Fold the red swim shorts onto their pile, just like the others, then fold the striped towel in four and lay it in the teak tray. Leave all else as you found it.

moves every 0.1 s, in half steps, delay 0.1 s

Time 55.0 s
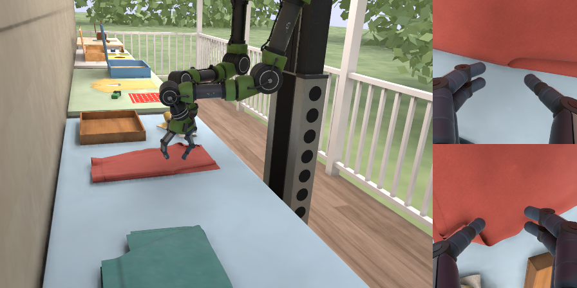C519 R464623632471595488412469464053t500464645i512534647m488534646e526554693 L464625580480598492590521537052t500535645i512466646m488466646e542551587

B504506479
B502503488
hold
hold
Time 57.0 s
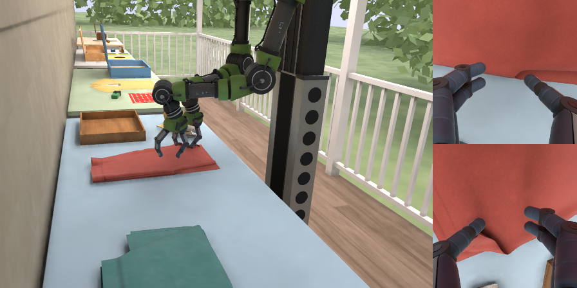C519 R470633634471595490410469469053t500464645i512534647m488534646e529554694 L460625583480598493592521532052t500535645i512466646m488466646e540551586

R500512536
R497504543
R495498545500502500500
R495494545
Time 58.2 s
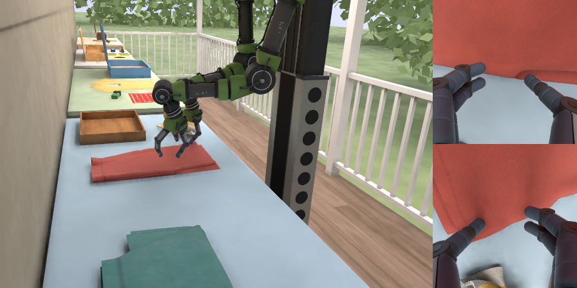C519 R468634652471595490410469470053t500464645i512534647m488534646e538553699 L460625583480598493592521532052t500535645i512466646m488466646e540551586

R492478533
R491470527
R488464520
R483468506502500498500
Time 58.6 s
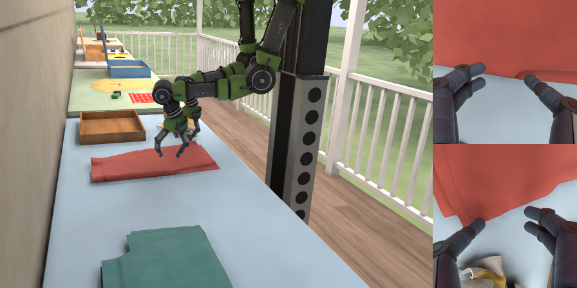C519 R467632658471595490410469470053t500464645i512534647m488534646e540552699 L460625583480598493592521532052t500535645i512466646m488466646e540551586

R475472493
R470482482502500496500
R467488474502500496500
R466492470502500496500
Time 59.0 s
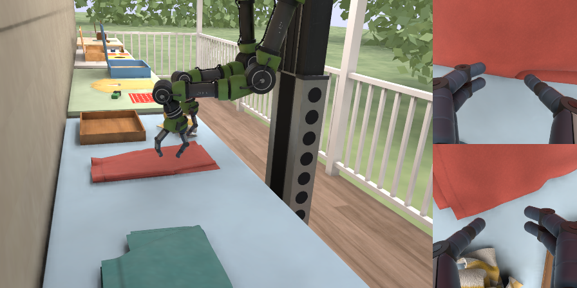C519 R463627658472596491409470470053t500464645i512534647m488534646e538553698 L460625583480598493592521532052t500535645i512466646m488466646e540551586

R470494467
R472496467502500498500
R474496467
R476496471500500498500
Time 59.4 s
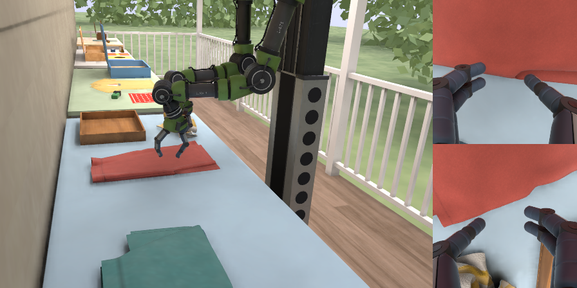C519 R458626653474596492409473470053t500464645i512534647m488534646e530554693 L460625583480598493592521532052t500535645i512466646m488466646e540551586

R481498474500500498500
R485498480500500498500
R490500485
hold
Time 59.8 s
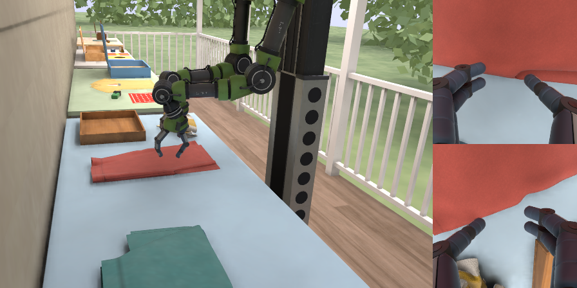C519 R454626649475596492408474470053t500464645i512534647m488534646e526554691 L460625583480598493592521532052t500535645i512466646m488466646e540551586

hold
hold
hold
R500498498
R497500492502500498500 L502500502500500498500
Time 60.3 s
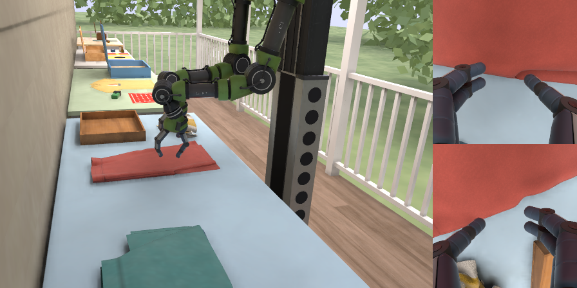C519 R454626648475597492408474470053t500464645i512534647m488534646e525554691 L460625583480598493592521532052t500535645i512466646m488466646e540551586

R492500487502500496500 L500502502
R487500479501500494500 L500504502502500496500
R482500472503500492500 L498506502503500494500
R480504466503500492500 L498510502503502494500
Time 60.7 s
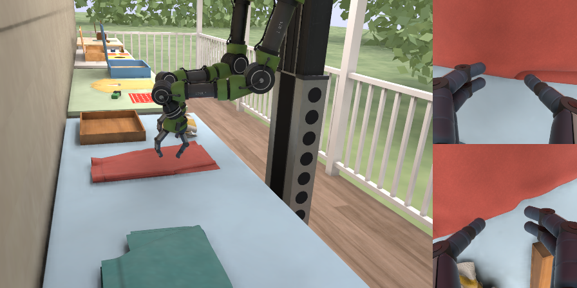C519 R452626645478597492408477469053t500464645i512534647m488534646e521554688 L460625583482598494593519533052t500535645i512466646m488466646e538551586

R480506464505500489500 L500512502503502492500
R479508462505500489500 L500514502503502492500
R479512462505500487500 L498516502503500490500
R478514464504500485500 L498518502503500490500
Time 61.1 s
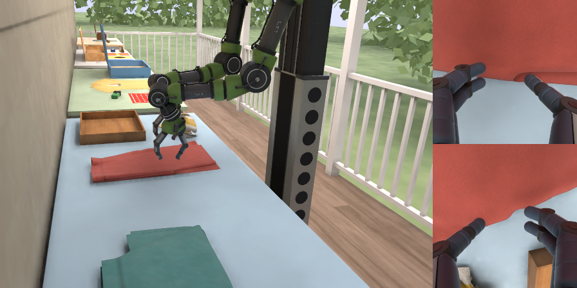C519 R449628640483598495407482469053t500464645i512534647m488534646e515553684 L459627584486599495594515532052t500535645i512466646m488466646e536550585

R478518466504500483500 L498522502505500489500
R478522468504500483500 L498526502504502487500
R480526472504500483500 L500530502504502487500
R485532478504500485500 L500532500504502487500
